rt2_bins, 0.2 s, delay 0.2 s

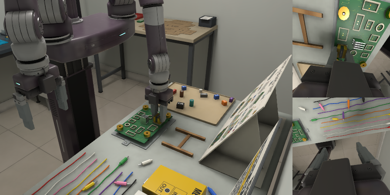R 299 -428 243, 0 1 -100, 0 -100 -1, 94. L 393 -33 45, 0 0 -100, -100 1 0, 27. Base. Camera 833 -740 606, -50 71 -50, 82 57 -2

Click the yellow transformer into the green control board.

0 128 128 128 128 128 128 0 128 128 128 128 128 128 254 128 128 128
